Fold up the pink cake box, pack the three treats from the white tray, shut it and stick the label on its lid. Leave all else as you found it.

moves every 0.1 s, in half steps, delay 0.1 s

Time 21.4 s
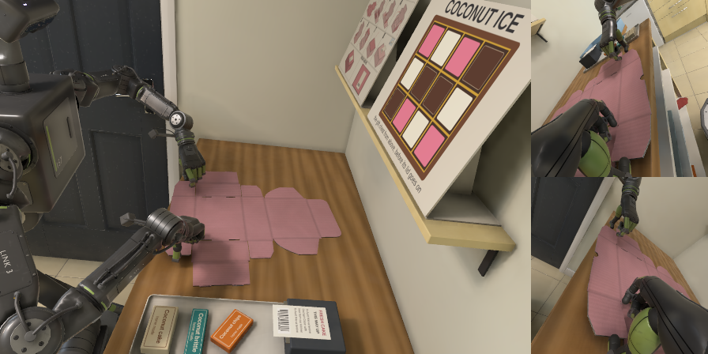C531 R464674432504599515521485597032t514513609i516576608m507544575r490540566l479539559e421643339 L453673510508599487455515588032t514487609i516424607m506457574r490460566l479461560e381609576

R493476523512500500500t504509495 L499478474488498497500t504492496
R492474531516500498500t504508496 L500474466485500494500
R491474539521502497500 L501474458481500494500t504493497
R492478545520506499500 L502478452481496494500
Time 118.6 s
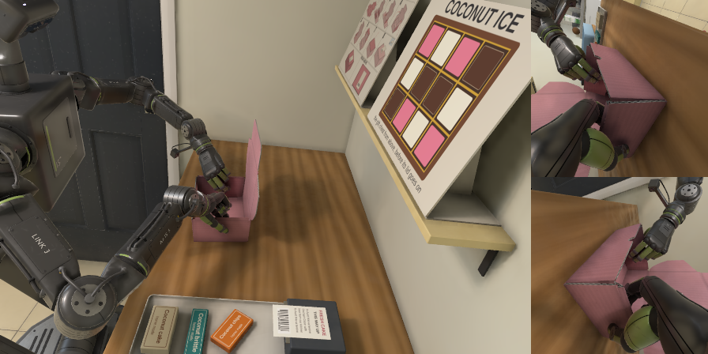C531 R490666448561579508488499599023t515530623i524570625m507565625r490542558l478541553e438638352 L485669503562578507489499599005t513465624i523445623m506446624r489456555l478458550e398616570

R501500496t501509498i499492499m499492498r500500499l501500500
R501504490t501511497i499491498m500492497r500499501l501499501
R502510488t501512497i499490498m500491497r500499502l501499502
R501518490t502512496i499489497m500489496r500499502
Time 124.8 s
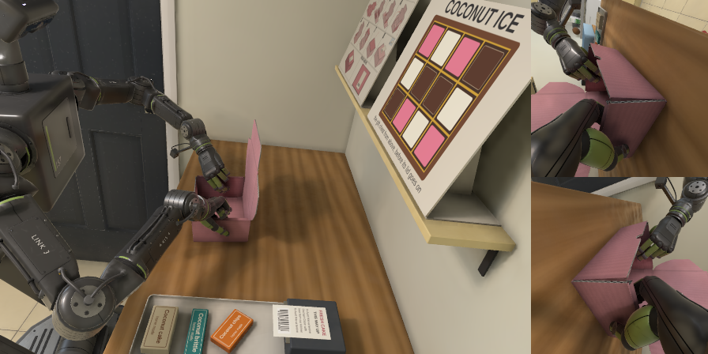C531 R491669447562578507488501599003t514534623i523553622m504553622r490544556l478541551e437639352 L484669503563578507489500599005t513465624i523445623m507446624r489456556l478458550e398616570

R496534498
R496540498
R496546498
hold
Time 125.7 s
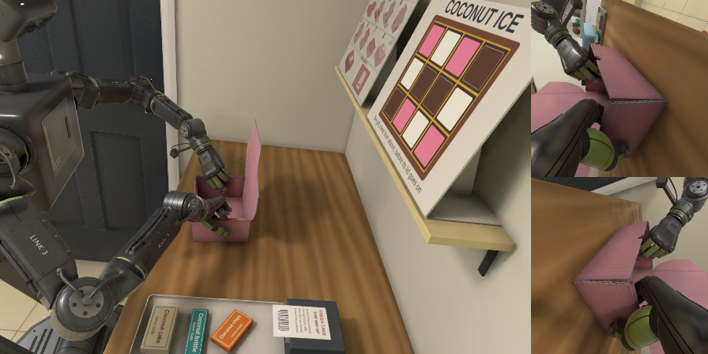C531 R491670447563577507489500599004t513533623i523552622m504552622r489544556l478541551e437640352 L484669503562578507489500599005t513465624i523444624m507446624r489456556l478458550e398616570

R497552496t504520493i500501501m501497499
Rt504519494i500501501
R504502501500500500500t504517494i500501500m500498499 L504502501500500500500
Ri500501500
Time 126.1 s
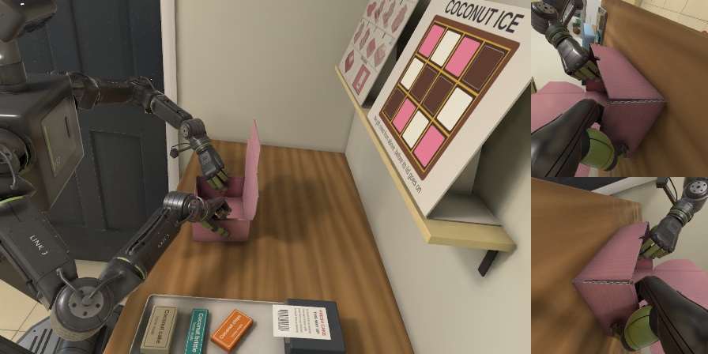C531 R491670447563577507489500599005t513533623i522554623m506552622r489544556l478541551e437640352 L484669503562578507489500599005t513465624i523445624m507446624r489456556l478458550e398616570

Rt503516495
Rt502517495i500496499m500493497
hold
Rt502516495
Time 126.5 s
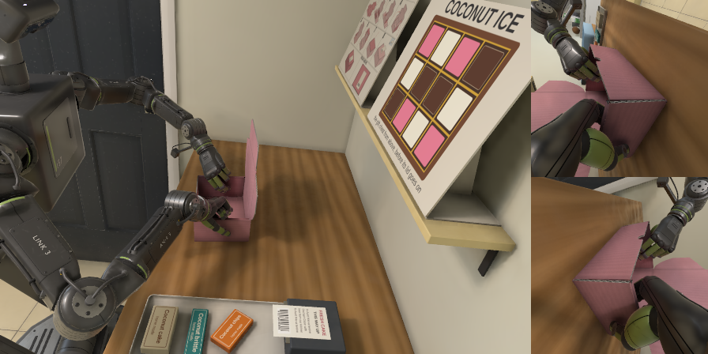C531 R492669447563577507489501599005t514535623i523555623m506554623r490543556l478541551e437640352 L485669504563578507489499599005t514465624i523444624m507446624r490456556l478458550e398616570

R494508499502500502500t502514496i500499500m499494498
R490514497501500506500t502512497m499495499
R490520497501500506500t502510497i499500500m500496499
R490526497t502509497
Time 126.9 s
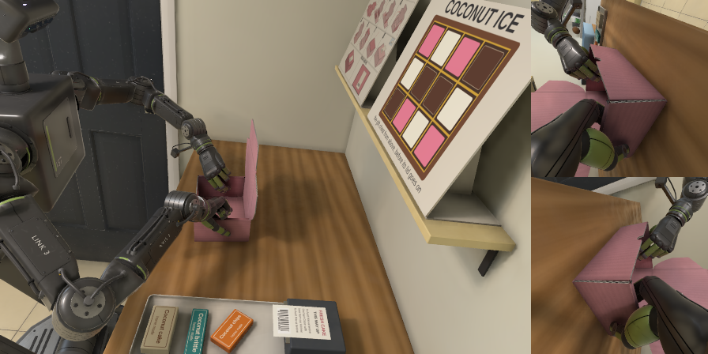C531 R491669447562578507489500599005t513534624i523555623m506554624r490543556l478541551e437640352 L485669504563578507489499599005t514465624i523444624m507446624r490456556l478458550e398616570

R490534497t503509497i500501500m500498499
R490540497 L499502496
R491542495t503509498
Rt503509498i500501501
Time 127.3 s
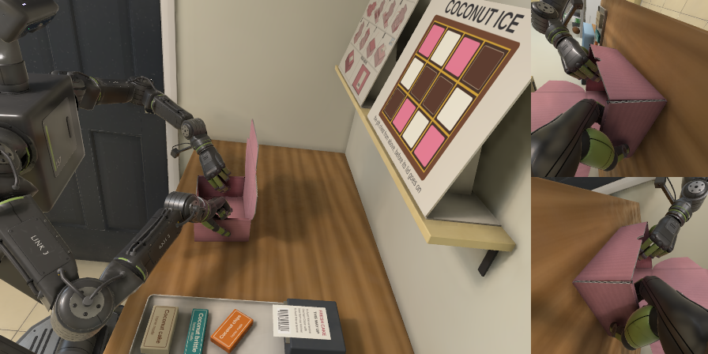C531 R491670448563577508489499599007t513533624i523556623m506554624r489544555l478541551e436640352 L485669504563578507489499599005t514465624i523444624m507446624r490456556l478458550e398616570

Rt503509498
R493540495
Rt503509498m500499500
L496506498500500502500t503481493i499502499m499509495
L490512499498500504500t503482494i499501499
L490520499t503483494m499508496
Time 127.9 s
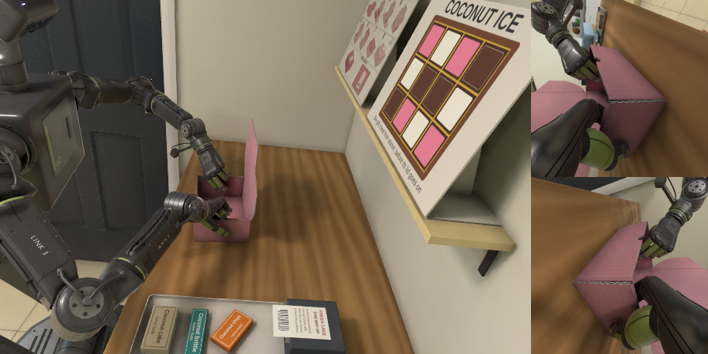C531 R491670448563578508489499599008t513533624i523557624m506554624r489544555l478541551e436640352 L485669504562578507489500599005t514465624i523444624m507446624r490456556l478458550e398616570

L490526499499500504500t503484494
L490534499m499505497
L492540499m499505498
L492542501t503484495
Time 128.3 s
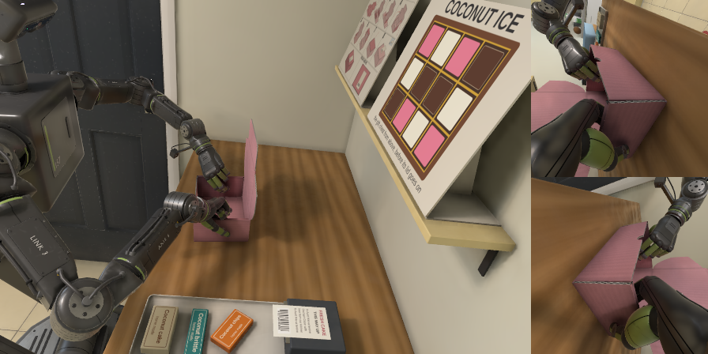C531 R491670447563578508489499599007t513533624i523557624m506554624r489544555l478541551e436640352 L484670503562578507489500599005t513465624i522444623m506446624r489456555l478458550e397616570

L492542501m500505498
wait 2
L492542501t504485495i501500500m500504498
Lt504487496i501499500
L492544501t504488497m500503499
Lt503489497i500499500
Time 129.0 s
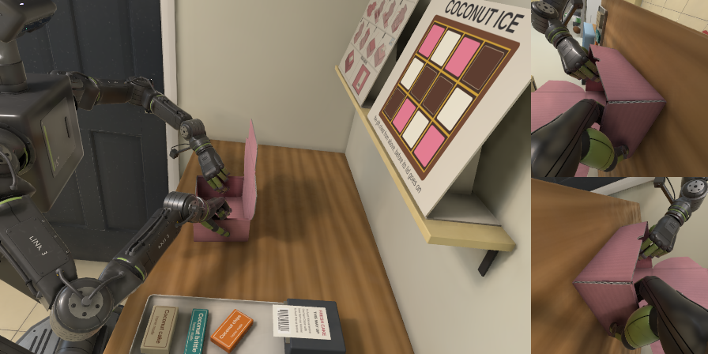C531 R491670447563578508489499599007t513533624i523557624m506554624r489544555l478541551e437640352 L484670503563578507488500599006t513466624i523444623m506446624r489456555l478458550e397616570

Lt503490497m500502499
Li500499501
hold
Lt503490498
R495538495t502506499 L492542501t502493499m500501500
R496526498t501502500m500499500 L492530501t501497500
R496512498t500499500i500501500m500501500r500500501 L492514501t500501500i500499500m500499500
R498498500t500497500i500504500m500503500 L492498501t500503500i500497500m500497500
R498486500t500495500i500506500m500505500 L494484499t500505499i500494500m500495500
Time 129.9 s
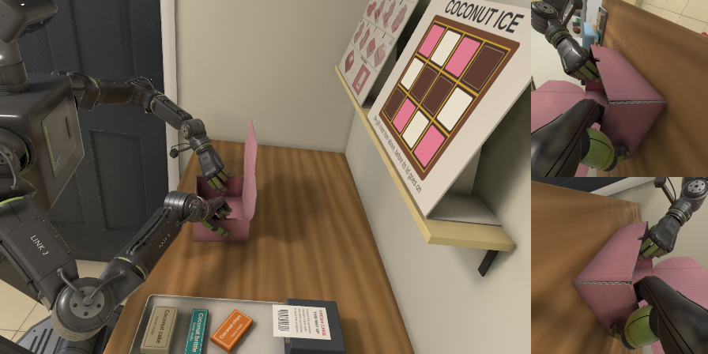C531 R491670447561579507489500599009t513532624i523557624m506555624r489544555l478541551e437640352 L484670503561579507489500599009t512467625i523442624m507445624r489456555l478458550e397616570

R498480500t501484500i500517501m500520501r500499502l500500503 L496478499t501516500i500483501m500482500r500502504l501501503
R496478499t502477500i501525501m500528501r500497504l500499503 L496476498t502514500m500480501r500503506
R496478499502498500500t502482500r500497507l501498506 L496478498i500489501m500486501r500501504l501502506
R498474500m500512500r500499504 L498474498500500500500t502503500r501502504l500501503
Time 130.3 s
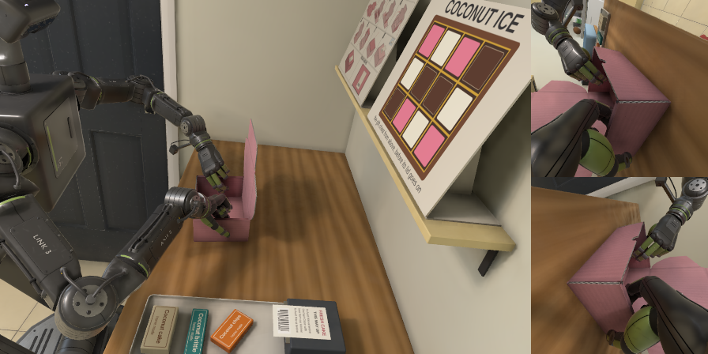C531 R491667447561579507489500599042t513517625i523575625m506574626r490542558l478541553e438639352 L483667504561579507489500599037t513480624i523427625m507429625r490458559l478459553e396615571

R500454498499500508500r500500504l500500503 L500454498499500508500t501501500r501502503
R501432494498500514500i500501500l500500502 L500432502498500514500m500499500r500501503l500500502
R500426486498502518500r500500502 L495426511498498518500r500500502
R500434472499506522500r500500502l501500501 L489434523497494520500r500500502
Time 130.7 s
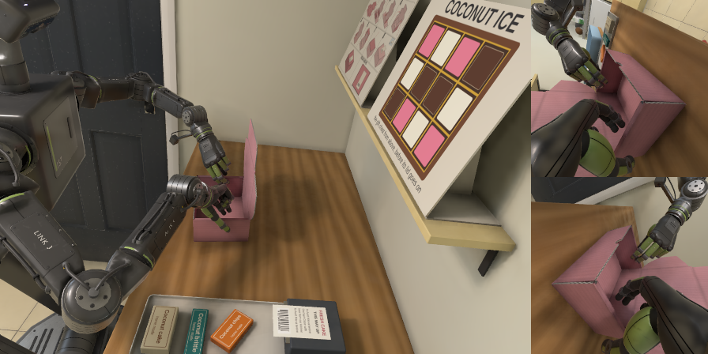C531 R491658447557582507488499599063t515508624i524585625m506586625r490541564l478540558e441633352 L483657504556582506489500599045t515483624i523424626m507423625r490460564l478460556e398611571

R500446450499512524500l501500501 L481446540495488524500r500500502l501500502
R499460431499516526500r500499501 L473460555495484526500
R497472415501520526500 L465472566495482526500
R496484407501526526500 L465480570495480526500e462478515
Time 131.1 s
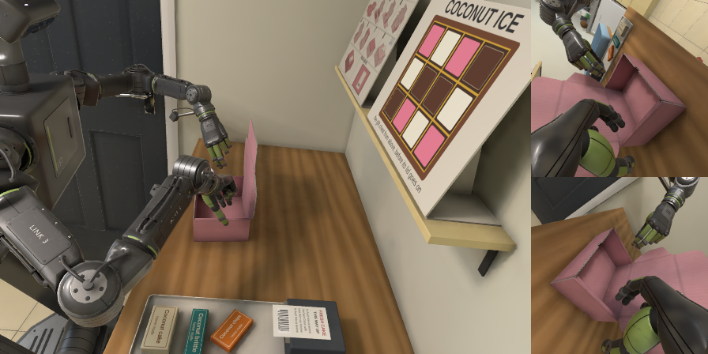C531 R490646437542591503496498600063t515507624i524585625m506586625r490541566l479539559e443625348 L479646512541591507481501598045t515483624i523423626m507423625r490460566l479461559e395606573

R490492406501532524500 L468488562495482522500
R483496411503538521500 L474492549496486516500
R477502414504546519500 L481494538496488514500
R472504420502550516500 L487494527499492510500
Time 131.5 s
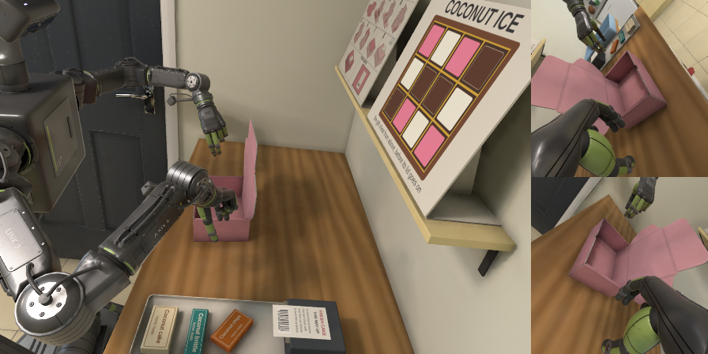C531 R488644418525597497520498598063t515507624i524585625m506586625r490540566l479539560e434621336 L472643525526596507469502595045t515483624i523423626m507423625r490460566l479461559e387602576

R469506424500552512500 L490496517499494506500
R467508425502554512500 L492496513499496504500
R465510429503558510500 L493498509499498504500
R463512429501560510500
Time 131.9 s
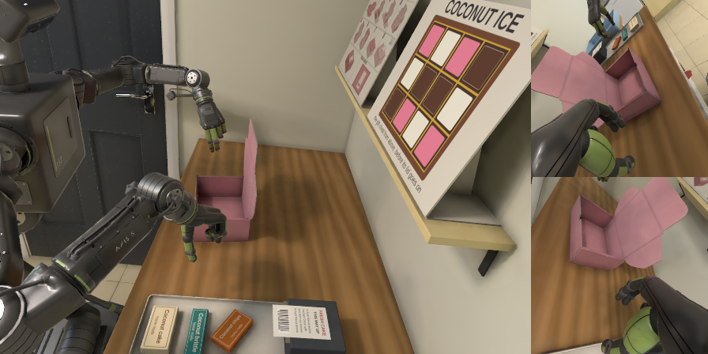C531 R481646401513599492556500583063t515507624i524585625m506586625r490540566l479539560e421616324 L470643530520598507464501593045t515483624i523423626m507423625r490460566l479461559e385602576

R462512431501560510500 L498498502
R462512431501560508500
R460512432501560508500
R460512430503562508500
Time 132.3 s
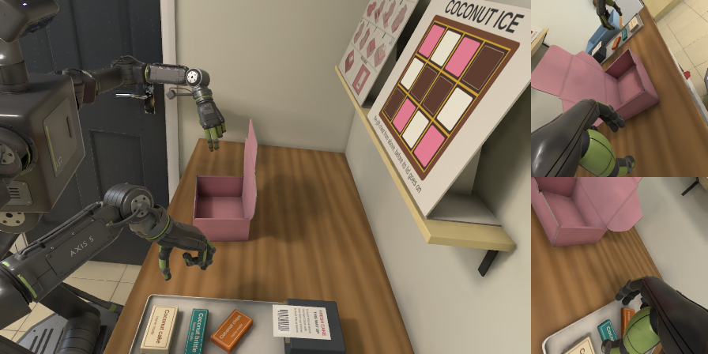C531 R473648386502599489586504551063t515507624i524585625m506586625r490540566l479539560e408608316 L469643531519598507464501593045t515483624i523423626m507423625r490460566l479461559e385602576

R462510431503562508500
R464510435501558508500
R475506461499536506500
hold
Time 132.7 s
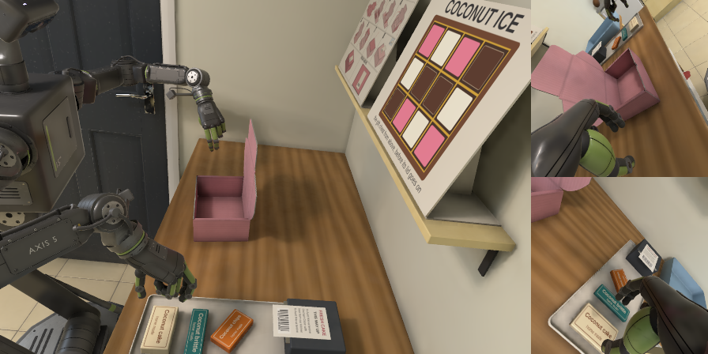C531 R465651371492599492599508509063t515507624i524585625m506586625r490540566l479539560e396596312 L469643531519598507464501593045t515483624i523423626m507423625r490460566l479461559e385602576

R498500500
hold
R500504500502500500500t500501500i500499500m500499500
R500526502510504497500t501506500i500497500m500497500r500500499l500500499
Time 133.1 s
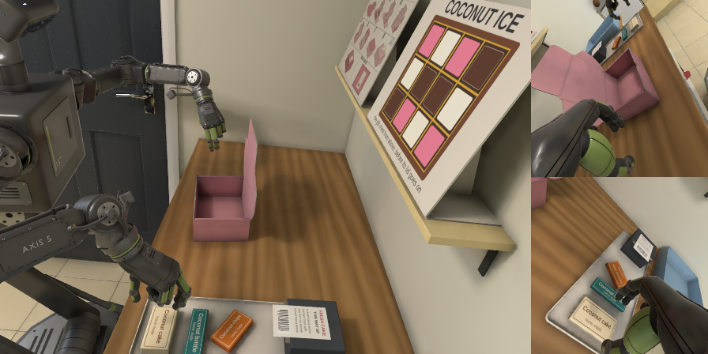C531 R463651369491599492599510503063t515507624i524585625m506586625r490540566l479539560e395595312 L469643531519598507464501593045t515483624i523423626m507423625r490460566l479461559e385602576

R498552504517506494500t500501500i500499500m500499500r501500500l501500500
R498560504517506492500l501500500
R498556502515504492500r500500501l500500501
R498548502509504493500
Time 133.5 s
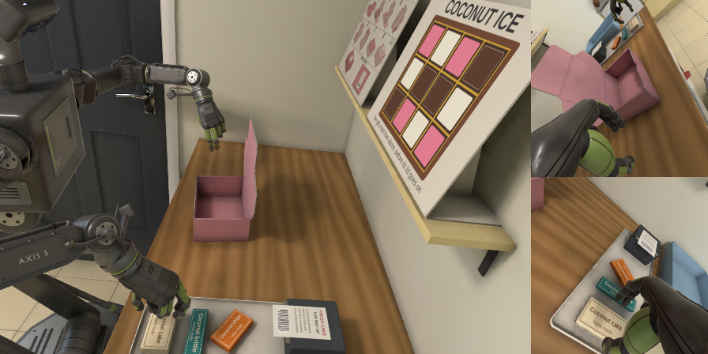C531 R464661370494600502600506501060t515510624i524584625m506584625r491540566l479539559e394593312 L469643531519598507464501593045t515483624i523423626m507423625r490460566l479461559e385602576

R496542501505502493500
R498536502503500492500
R498532500501500494500
R498518500
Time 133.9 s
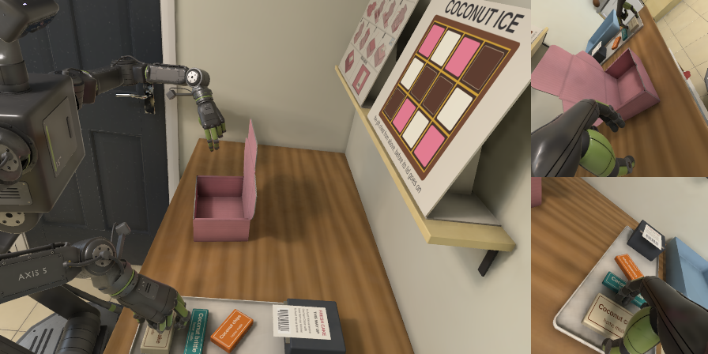C531 R463671371499600507600501500061t515509624i524584625m506585625r490540566l479539560e394594312 L469643531519598507464501593045t515483624i523423626m507423625r490460566l479461559e385602576

hold
hold
hold
Rt500505500i500495500m500495500
hold
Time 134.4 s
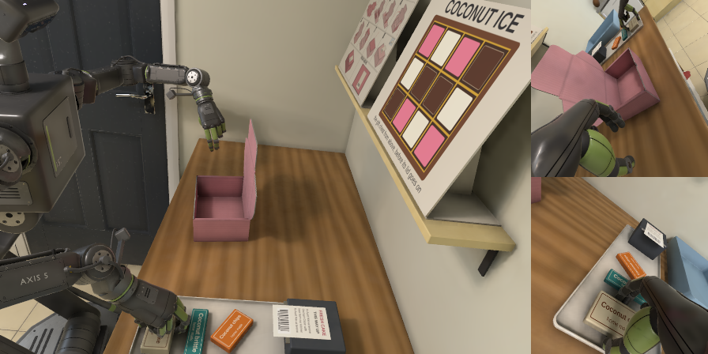C531 R464673371500600507600500499059t515510624i524584625m506584625r490540566l479539560e394596312 L469643531519598507464501593045t515483624i523423626m507423625r490460566l479461559e385602576

Ri500495500m500495500
Rt500501500i500499500m500499500
Rt500506500i500498500m500498500r500500499l500500499
Rt501510499i500496500m500496499r500500497l501500497
Rt501512499i499495500m500495499
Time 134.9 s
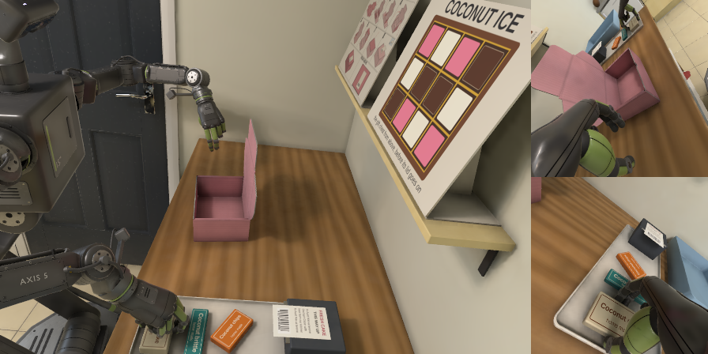C531 R463673371500600507600500499053t515513625i524580625m506581626r490540566l478539559e394596312 L469643531519598507464501593045t515483624i523423626m507423625r490460566l479461559e385602576

Rr500500497l501500497
R500492500t500512498i499493499m500493498r500500497l501500497
R500476500r500500497
R500456500i500493499m500493499r500500497l500500498
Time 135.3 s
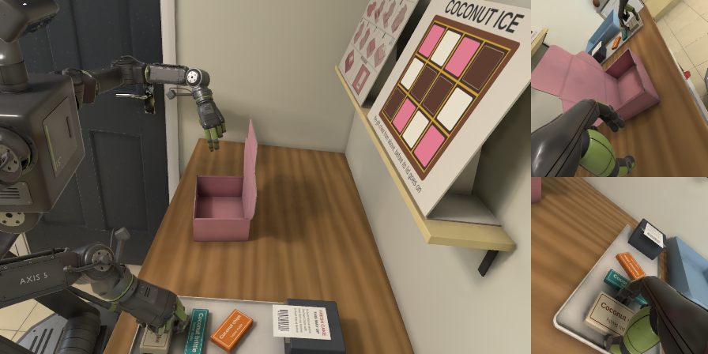C531 R463672371500600507600500499051t515514624i523580625m506580625r490540562l479539555e394595312 L469643531519598507464501593045t515483624i523423626m507423625r490460566l479461559e385602576

R500436500499500504500
R500420502499498508500t501512499m500494499r500501497l500500498
R501412504499496510500
R508420513499488506500
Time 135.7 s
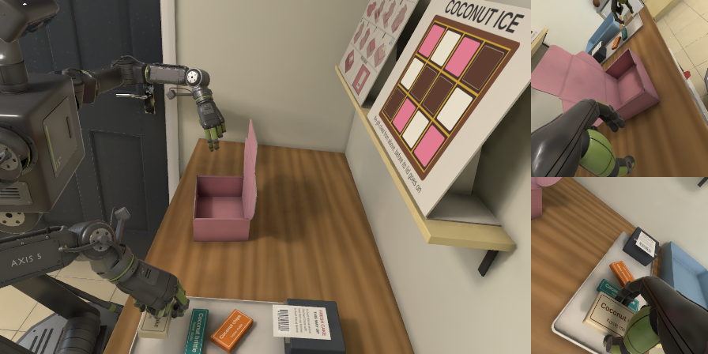C531 R464658371496600507600504500050t515514624i524579625m506579625r490540558l479539553e392591312 L469643531519598507464501593045t515483624i523423626m507423625r490460566l479461559e385602576

R515438528498474502500r500501498l500501499
R521456541496462498500
R528468548495456495500
R531476554493450493500r499502499l500501499
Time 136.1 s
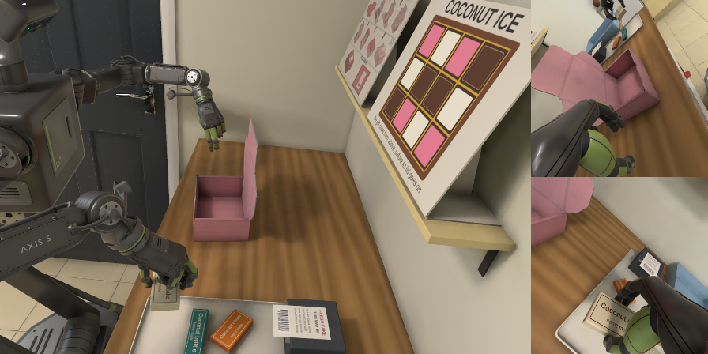C531 R467646377495600503598504521050t515514624i524579625m506579625r490541557l479540552e395594312 L469643531519598507464501593045t515483624i523423626m507423625r490460566l479461559e385602576

R535484559493446489500e564560520
R534490563494442487500
R536492567494440487500
R534496567494440487500
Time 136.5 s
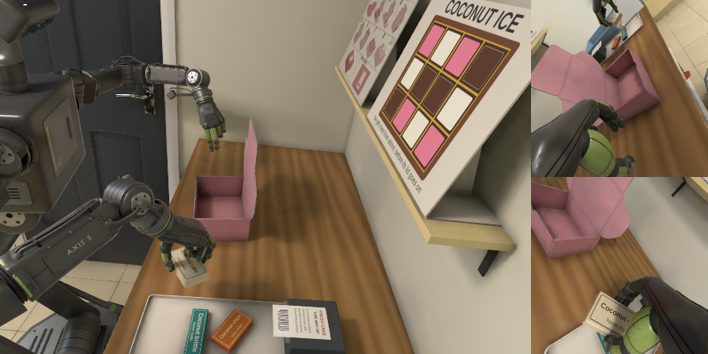C531 R475643390502600497581500558050t515514624i524579625m506579625r490543556l478541551e409608316 L469643531519598507464501593045t515483624i523423626m507423625r490460566l479461559e385602576

R532496569495440489500
R529498572495444489500
R525498576495450491500
R520500579497454494500
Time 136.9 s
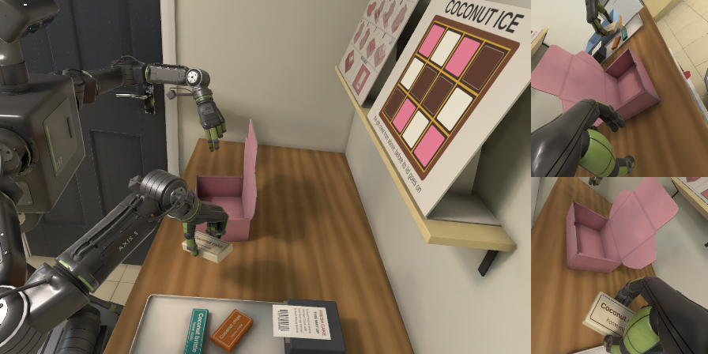C531 R483643405510599496550498586050t515514624i524579625m506579625r490543556l478541551e424618326 L469643531519598507464501593045t515483624i523423626m507423625r490460566l479461559e385602576

R516500581499458496500
R512500582498462498500
R510500584498466498500
R505502587500470500500
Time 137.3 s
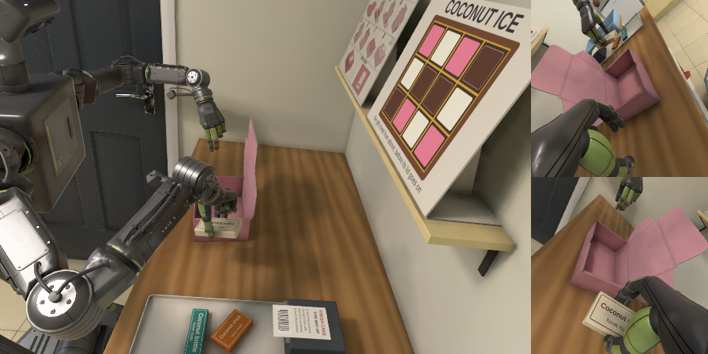C531 R487644423513599498522499598050t515514624i524579625m506579625r490543556l478541551e438623340 L469643531519598507464501593045t515483624i523423626m507423625r490460566l479461559e385602576

R501502591499476504500
R496502592499480506500
R494502596501484506500
R492502598501486508500
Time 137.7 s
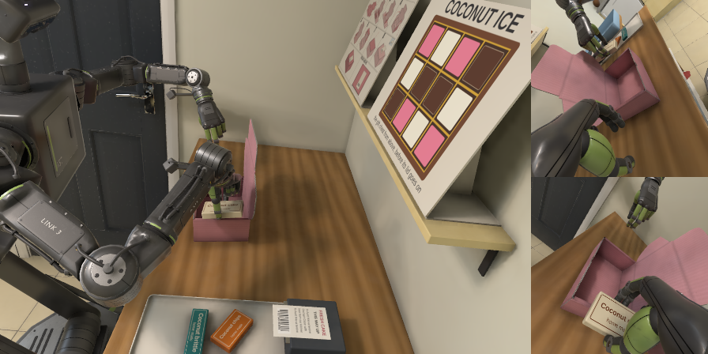C531 R487645444510600499504500600050t515514624i524579625m506579625r490543556l478541551e449624357 L469643531519598507464501593045t515483624i523423626m507423625r490460566l479461559e385602576

R488502597501488508500
R487504599501488510500
R488504597501490510500
R487504599501490510500e515486593
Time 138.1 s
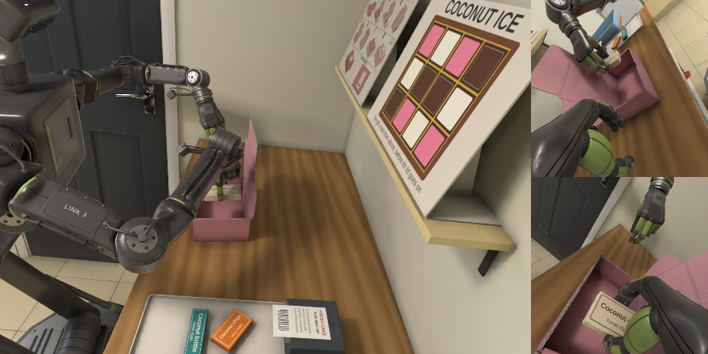C531 R485646466502600500495501600050t515514624i524579625m506579625r490543556l478541551e455624377 L469643531519598507464501593045t515483624i523423626m507423625r490460566l479461559e384602576

R487502599503490508500e508484594
R490502575501492506500e502486577
R494498535
R498498504
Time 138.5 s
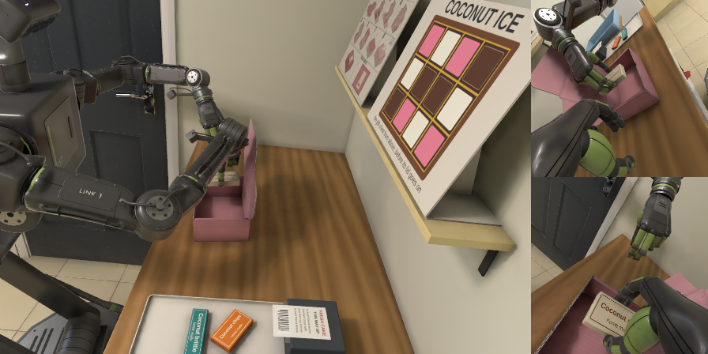C531 R483648484496600499488500599050t515514624i524579625m506579625r490543556l478541551e457621396 L469643531519598507464501593045t515483624i523423626m507423625r490460566l479461559e385602576

Rt502513499l500501500
R499498494502500500500
hold
hold
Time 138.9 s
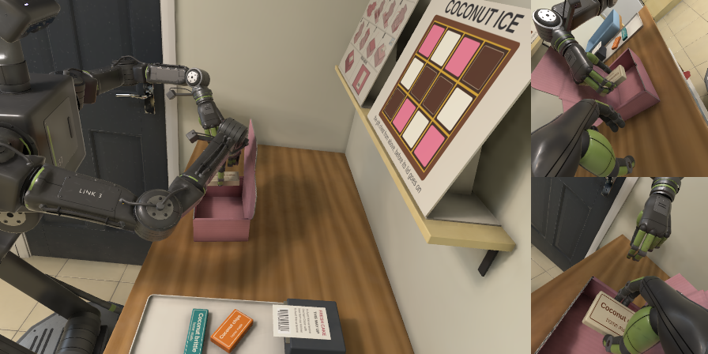C531 R483648484496600500488499599050t516514624i524579625m506579625r490543556l478542551e457621397 L469643531519598507464501593045t515483624i523423626m507423625r490460566l479461559e385602576

hold
hold
R499496494
hold
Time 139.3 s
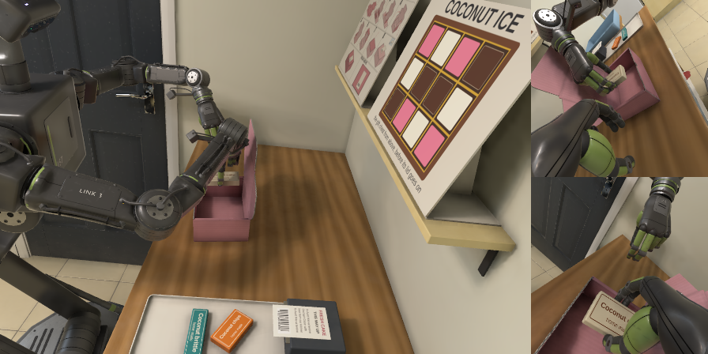C531 R483648484496600500488499599050t516514625i524579625m506579625r490543556l478542551e457621397 L469643531519598507464501593045t515483624i523423626m507423625r490460566l479461559e385602576

hold
hold
R498524498
R498552498
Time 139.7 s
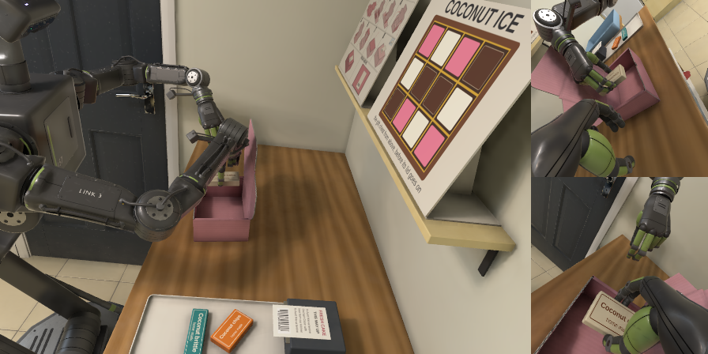C531 R483648484496600500488499599050t516514625i524579625m506579625r490543556l478542551e457621396 L469643531519598507464501593045t515483624i523423626m507423625r490460566l479461559e385602576

R498566498
R498562498
R498556498t500512498
R498550498
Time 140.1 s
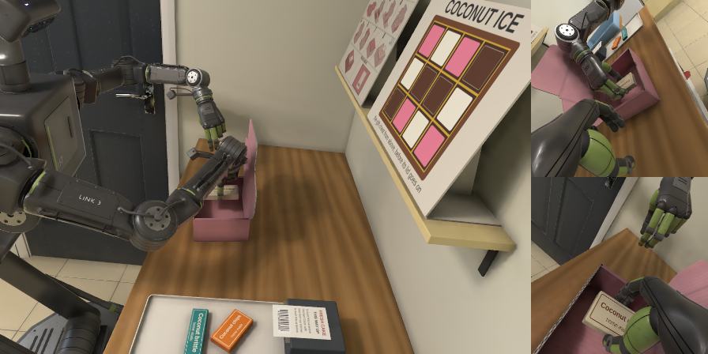C531 R483662484496600500488499599050t516514624i524579625m506579625r490543556l478542551e455627396 L469643531519598507464501593045t515483624i523423626m507423625r490460566l479461559e385602576

R498542498
R498532498
R496524498
R498518498
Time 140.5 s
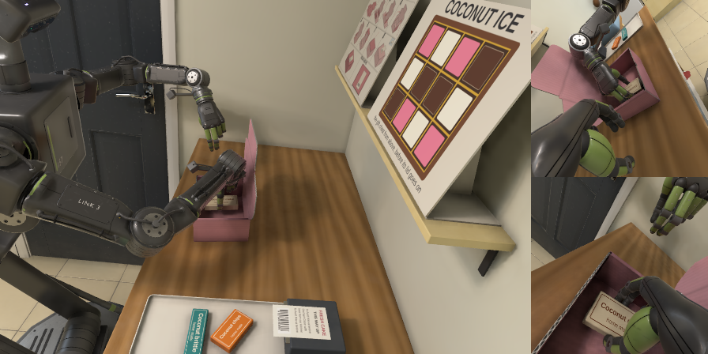C531 R483671484496600500488499599050t515514624i524579625m506579625r490543556l478542551e453632396 L469643531519598507464501593045t515483624i523423626m507423625r490460566l479461559e385602576

R498510498
hold
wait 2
Rt500506500i500497500m500497500
Rt500501500i500499500m500499500
